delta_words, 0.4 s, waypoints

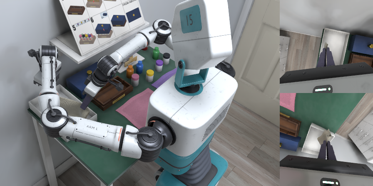R -163 998 911, -38 92 3, -36 -12 -93, 5. L -336 997 979, -17 97 16, 39 -8 92, 4. Base. Camera 1194, 5 70 71, 100 -8 0

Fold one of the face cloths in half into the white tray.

R left 51 down 1 away 2 tipnear 4 cw 11 tipleft 5 close 1 L left 34 down 1 away 37 tipaway 1 cw 12 tipleft 6 close 4 B500500500
